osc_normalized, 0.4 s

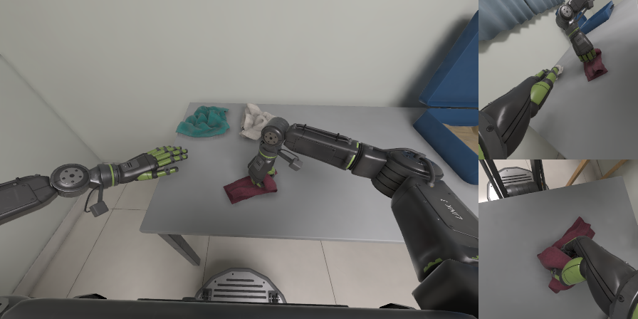R 457 -95 791, 25 -40 -88, -45 76 -47, 9, tips 15 36 123, 21 61 125, 4 61 125, -13 57 122, -27 59 109. L 410 248 859, 26 -32 -91, -58 70 -42, 29, tips 55 -104 74, 27 -143 97, 4 -153 102, -18 -145 97, -40 -123 85. Base. Head 1 50. Camera 99 4 1332, 64 2 -77, 3 -100 0

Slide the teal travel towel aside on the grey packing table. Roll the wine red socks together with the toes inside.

[-0.019, 0.035, 0.007, 0.152, 0.087, 0.002, 0.40, -0.004, -0.123, 0.018, 0.001, 0.079, 0.014, -0.002, 0.062, 0.009, 0.000, 0.076, 0.000, -0.001, 0.073, 0.000, 0.000, 0.000, 0.000, 0.000, 0.000, 0.000, 0.39, 0.000, 0.000, 0.000, 0.000, 0.000, 0.000, 0.000, 0.000, 0.000, 0.000, 0.000, 0.000, 0.000, 0.000, 0.000, 0.000, 0.000, 0.000, 0.000, 0.000]
